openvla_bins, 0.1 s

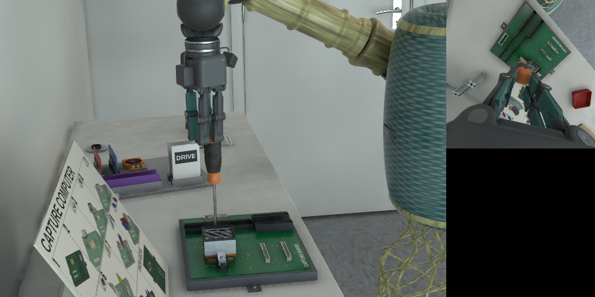R -33 -32 1305, 3 95 30, 51 24 -82, 24. Camera 626, -3 -95 -31

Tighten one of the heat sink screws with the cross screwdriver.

128 127 131 129 161 140 0
